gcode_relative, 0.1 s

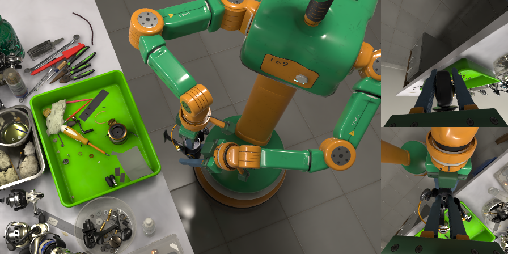R 345 -155 185, 0 3 -100, 100 -5 0, 14. L 346 -162 83, -2 -67 -74, 100 -3 0, 32. Camera 765 -56 1261, -39 -10 -92, -39 92 6

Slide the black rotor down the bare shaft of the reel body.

T1 G91 G1 X0.0 Y0.7 Z0.1 A0.0 B0.0 C0.0 S24.4
T2 G91 G1 X0.0 Y0.0 Z0.0 A0.0 B0.0 C0.0 S0.3
